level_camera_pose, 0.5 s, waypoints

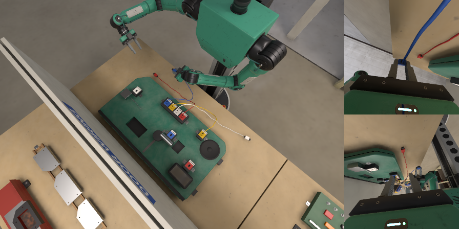R -245 938 812, 54 67 -51, 70 -2 71, 42. L 22 1044 710, -52 57 64, -66 21 -72, 21. Base. Camera 1145, 0 94 33, 100 0 0
R439735453554567449570498571042 L506761427448557564434521428021 B500500500

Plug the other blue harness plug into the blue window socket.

L505745402441559556486560421000
